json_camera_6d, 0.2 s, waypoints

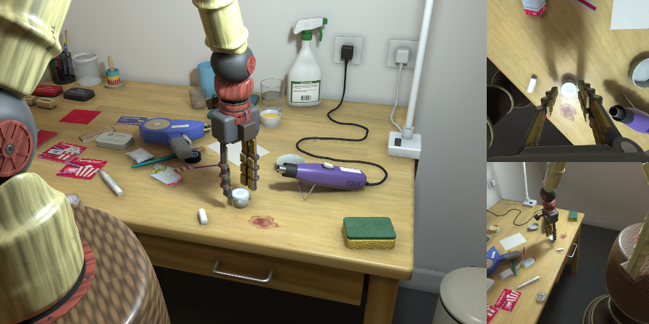R -12 47 1087, 3 86 51, 77 -35 53, 45. Camera 655, -3 -86 -51
{"arm": {"position": [-0.012, 0.047, 1.087], "rotation": [-0.635, -0.381, 0.672, 0.772, -0.346, 0.533], "gripper": 0.045}}

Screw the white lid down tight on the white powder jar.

{"arm": {"position": [-0.011, 0.048, 1.088], "rotation": [-0.859, -0.241, 0.451, 0.511, -0.454, 0.730], "gripper": 0.023}}
